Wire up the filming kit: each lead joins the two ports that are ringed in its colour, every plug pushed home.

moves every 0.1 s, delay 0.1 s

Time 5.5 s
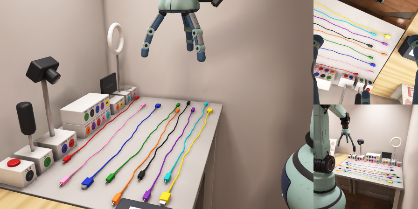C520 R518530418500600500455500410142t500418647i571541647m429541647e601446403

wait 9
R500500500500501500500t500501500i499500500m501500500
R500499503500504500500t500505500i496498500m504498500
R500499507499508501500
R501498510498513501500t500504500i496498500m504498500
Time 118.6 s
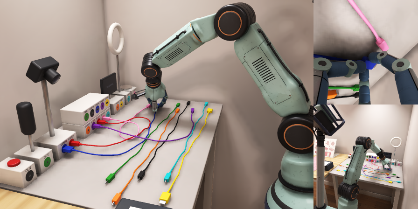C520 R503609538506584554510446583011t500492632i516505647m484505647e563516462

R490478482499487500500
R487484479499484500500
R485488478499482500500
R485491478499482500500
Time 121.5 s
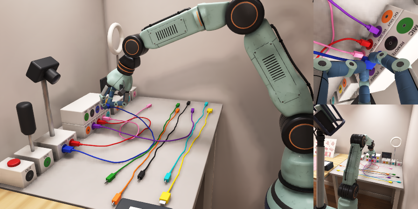C520 R459591489455588515416452527012t500492632i516505647m484505647e566511452

R495507497499501496500
R495504499
R495502500499501499500
R495501501
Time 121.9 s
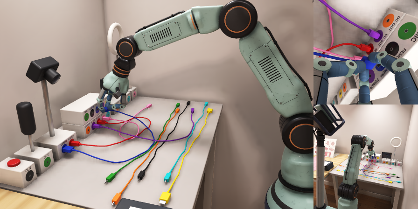C520 R457593488460590514414457529012t500492632i516505647m484505647e562514453

R495501502
R495500502
R495500502
R495499501
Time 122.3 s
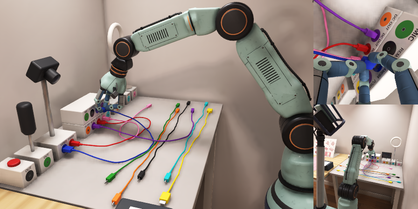C520 R455594488460591514414458530012t500491632i516504647m484505647e560516454

R495499501
R496500502m517498493
hold
hold
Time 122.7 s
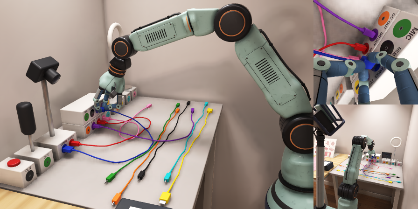C520 R454593489460591514414458530012t500490633i516503647m484504647e559516454

R495500502
R493500502
R492500502
R493500503
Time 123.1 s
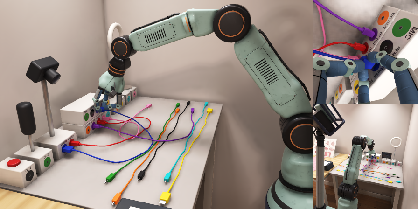C520 R453593489460591514414458530012t500490633i516503647m484504647e558517454

hold
hold
R495499502
R494499502
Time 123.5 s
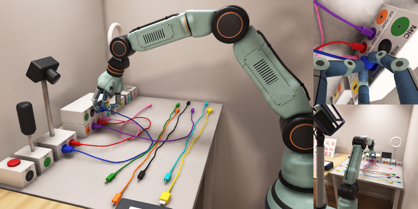C520 R452593489461591514414458530013t500489633i516502647m484503647e558518455

hold
R495499502501500501500
R499500500
R502501499
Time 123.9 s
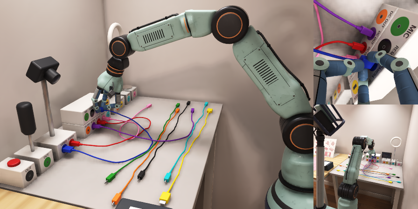C520 R452593489461591514414458530013t500489633i516502647m484503647e557518455

R503500499
hold
hold
Rt500499500i503502500m496503500
Rt500499500i510506500m490506500
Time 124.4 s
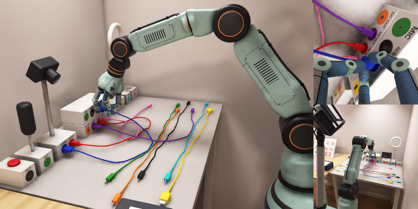C520 R453594489460591514414458530012t500491633i516504647m484505648e559517454

Rt500499500i511506499m489506499
R500500500t500501500i510506500m491505500
Rt500501500i500503500m500502500
Ri495501500m505501500
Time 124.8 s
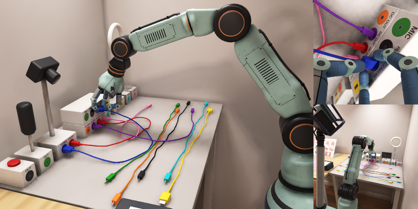C520 R453593489460591514414458530027t500490633i526509647m475510647e559517454

hold
Ri493500500
Ri497500500m502499500
Ri499500500
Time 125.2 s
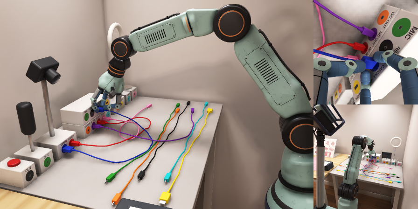C520 R453594489460591514414458530021t500491633i521511647m479511647e559517454

hold
hold
R505493499i501501500m500500499
R510486497
R513483496m500501500
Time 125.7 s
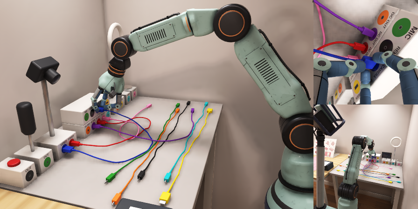C520 R454593489460591514414458530020t500491633i520511647m480511647e560516454

R511486496m500501500
R507491498
hold
hold
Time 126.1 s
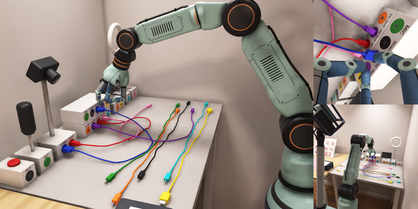C520 R458587487460590514414457529020t500491633i520511647m480511647e565512452

hold
R502499492500496500500t500480504i514508494m486508494
R504499484500492500500t500474503
R507499476500489501500t500478502
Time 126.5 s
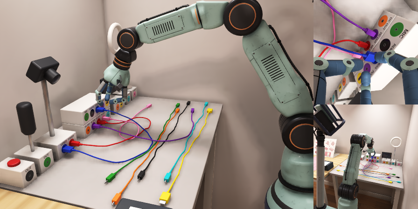C520 R459586485459590513413457526035t500481635i525514644m475514644e565512452

R509500469500485501500i503502495m497502495
R510498465500483501500i498499495m502499495
R510499465500483501500i497498494m503498494
R508499465499483502500t500497504i496498494m503498494
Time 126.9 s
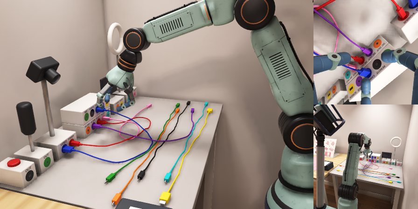C520 R463586471456590504410456506054t500465636i530517637m470517637e571508449

R507500466499484501500t500496505i496498496m503498496
R507500465499484501500i496498498m504498498
R507500465499483501500i496498500m505497500
R506500465499483501500i495497500
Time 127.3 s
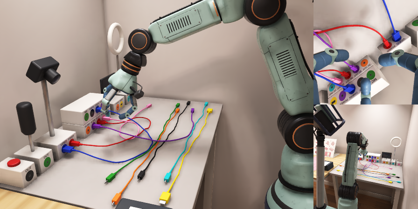C520 R466586456454589492413454485050t500461641i526515633m474515632e576506447

R506500465499483501500i495497500m504498500
R506502466499483501500i495497500m504497500
R506504466499483501500i495497500m504497500
R506507467499483501500i495497500m504498500
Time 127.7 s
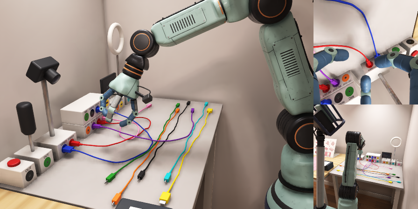C520 R469586440456588480420452464042t500461641i520512633m479512633e579505445

R507510467499483501500i495497500m505498500
R507513467499484501500i495497500m505498500
R506513467499483501500i495497500m504497500
R506513468498483501500i495497500m504497500
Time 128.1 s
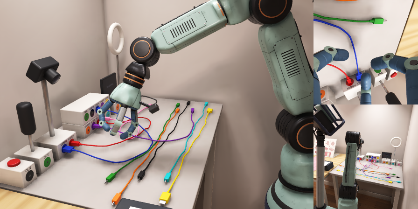C520 R472591426461587469432450446033t500461641i515508633m484509633e578505444

R507513468498483501500i495497500m504497500
R507512468498484501500i495497499m505498500
R507512467499484501500i495497499m505498500
R507512467499483500500i495497500m505498500
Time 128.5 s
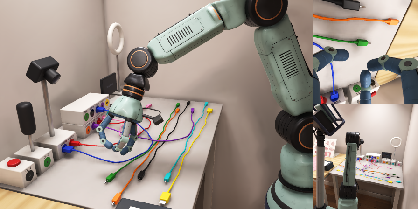C520 R475596411469586459449448432025t500461641i509505633m489506633e574506443

R507510466498483500500i496498500m505497500
R506508467498483501500i497498500m505497500
R506507468498484501500t500502499i499499499m501499499
R505506474499487500500t500513492i491496493m508495493
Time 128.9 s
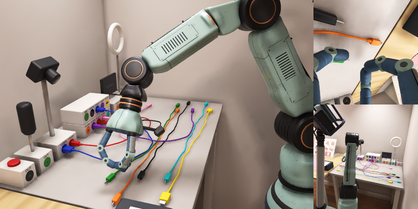C520 R478600396479585451468447422019t500461641i506502633m493504634e569509441

R503504483499492500500t500509492i497500499m504498499
R502501492499496500500t500506494
R501500498m503500500
hold
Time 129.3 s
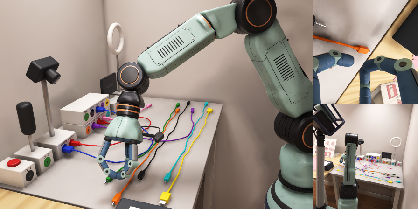C520 R480602390485584448476446419012t500471633i506501634m493502634e566510439

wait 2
Rt500501499i491497493m510496492
Rt500511495i481491482m519490481
Rt500519489i474487469m526486468
Rt500518490i474489469m526488468
Rt500503505i501508503m500507503
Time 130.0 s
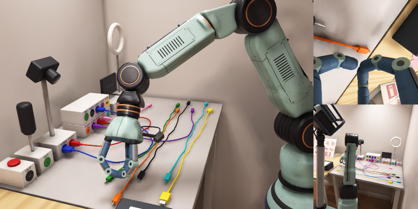C520 R480602390485584448476446420006t500482628i505494630m495495630e566510439

hold
Rt500503504i502508503m499507503
Rt500505501m500502500
Rt500506500
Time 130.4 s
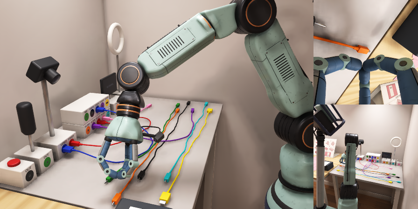C520 R480602390485584448476446420003t500485633i507501633m493502633e566510439

Rt500505500i499500500
Rt500505500
Rt500505500
Rt500504499i500500499m500500499
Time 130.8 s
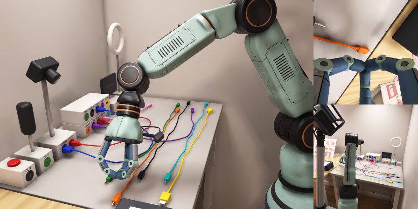C520 R480602390485584448476446420001t500490633i507502633m493503633e566510439

Rt500503498i497498497m503498497
hold
Rt500502498i496497497
Ri502501505m499500505
Rm498501505
Ri502501506m498501506
Ri502502505m497502505
Ri503502506m496502506
Ri504503505m496502505
Ri504503505m496503506
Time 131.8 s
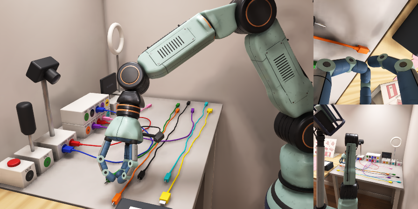C520 R480602390485584448476446420007t500494632i513506644m488507643e566510439

hold
Rm499501502
hold
hold
hold
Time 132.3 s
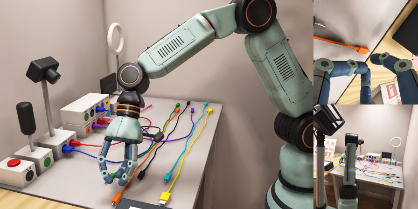C520 R480602390485584448476446420011t500495632i515509647m485509647e566510439

hold
R500507499
R501514499500501500500
R501521498500502500500
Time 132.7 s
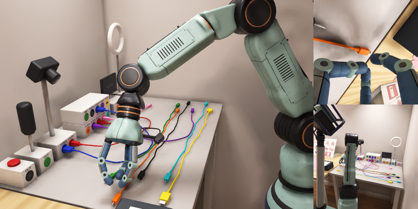C520 R480604390485584448476446420011t500494631i515509647m485509647e565511439

R501523497
R500517496
R499508497
R499504498
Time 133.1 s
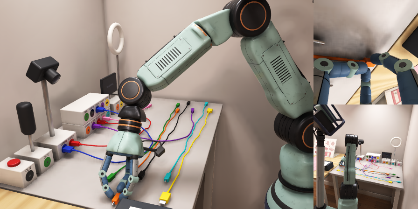C520 R480611389484584448475446420011t500494631i515509647m485509647e562512438

hold
hold
Ri491495500m509495499
Ri481490490m518490491
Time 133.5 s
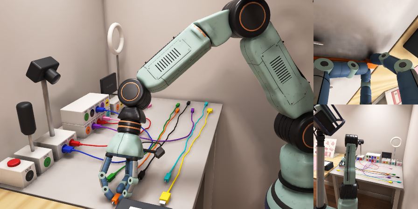C520 R480612388484584448475446420010t500495631i515509647m486508647e562513438

Ri480488487m516490491
R500502500i482489487m514492491
Ri483491489
Rt500502499i483492489m513494492
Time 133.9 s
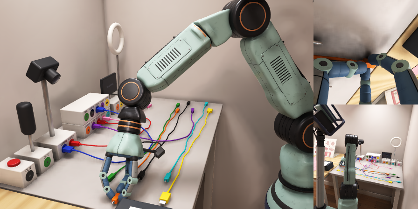C520 R480612388484584448475446420006t500494631i513506646m489506646e562513438

hold
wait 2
R501496501500504500500
R501490503501508500500
R502482504501513500500
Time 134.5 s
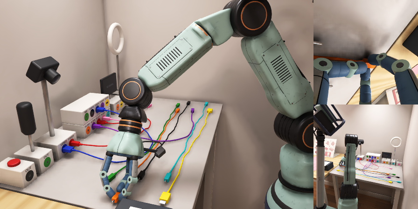C520 R480611389481584449471446421006t500493631i512505646m489505646e563512438

R500478505501517500500
R497481507501519499500
R494486508500519499500
R491490507500518500500
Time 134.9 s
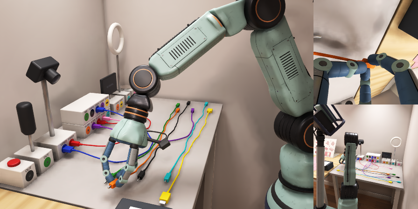C520 R479603391470585456452447430006t500493631i512505646m489505646e571508439

R490491508501518500500
R490492508501519499500
R489492508501519499500
R489492508501519500500
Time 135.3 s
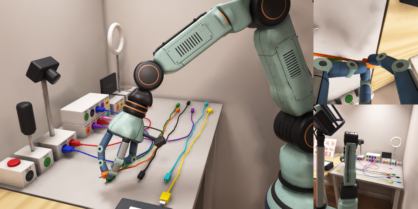C520 R474599395460585466434448445006t500493631i512505646m489505646e574506439

R489491508501519500500
R489491508500519499500
R490492508500519499500
R489492508500519500500
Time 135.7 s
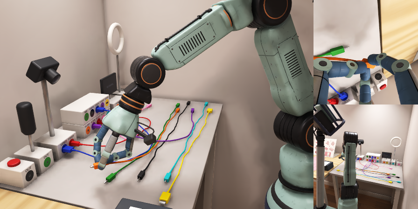C520 R469595399454586479421449465006t500493631i512505646m489505646e574506438

R489492508500519500500
R489492508500519499500
R489492508501519499500
R489492508501519499500
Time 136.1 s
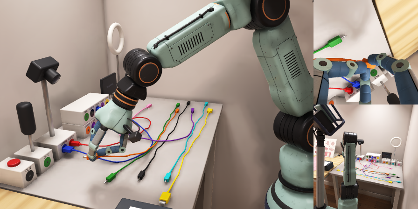C520 R465592403451587493414450488006t500493631i512505646m489505646e572507437

R490492510500519500500
R493493520500516500500
R496494532500513500500
R501496543500509499500
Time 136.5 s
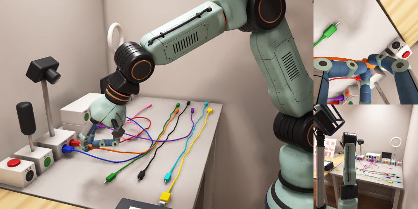C520 R461589410451587506413451510006t500493631i512505646m489505646e569508435

R505498550500505500500
R506501553500504500500
R504505552500504500500
R501512551500504499500
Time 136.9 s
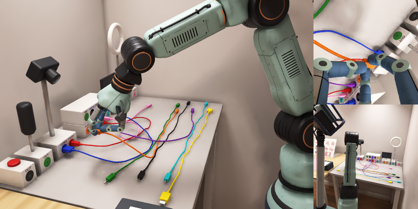C520 R462588432452587509414451518006t500493631i512505646m489505646e573506440

R500517550501504499500
R498521549501504500500
R496521549500504500500
R489520547500504500500
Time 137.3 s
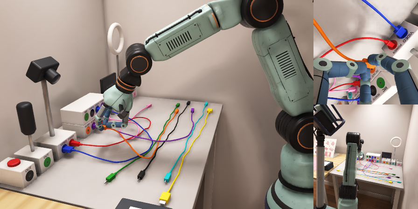C520 R462596453453588512415452522006t500493631i512505646m489505646e572507444

R482518542501504500500
R481513531501503500500
R485508519
R492503508
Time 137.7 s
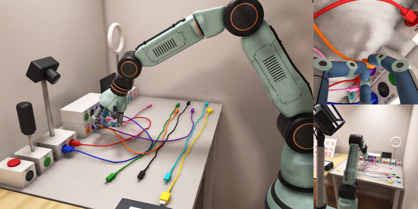C520 R455603469454588514416452526006t500493631i512505646m489505646e564512448

hold
R500499500
R500500500500501500500
R500500500
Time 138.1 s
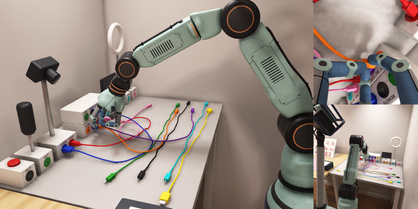C520 R454603471454588515417452526006t500493631i512505646m489505646e561514449

hold
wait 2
R498503499500499499500
R497507498499499498500
R496509498499500497500
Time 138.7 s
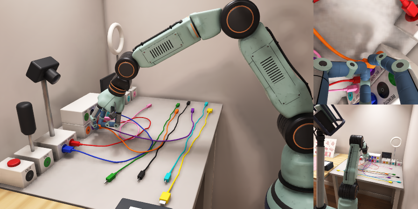C520 R453604471455588515416452527006t500493631i512505646m489505646e561514449

R495508498499500497500
R495505499
R495503501500500499500
R495502501
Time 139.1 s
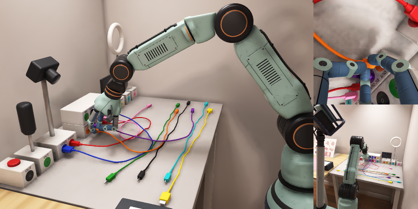C520 R451607470458590513414456527006t500493631i512505646m489505646e557517449

R494500501
R495499502
R495500502
R495499502
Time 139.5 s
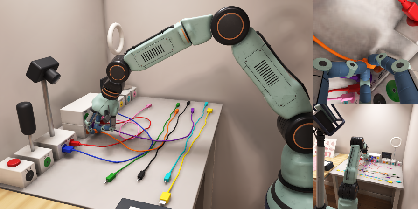C520 R449607470459590513414456527006t500493631i512505646m489505646e555518449

R495499502
hold
R496500501
hold
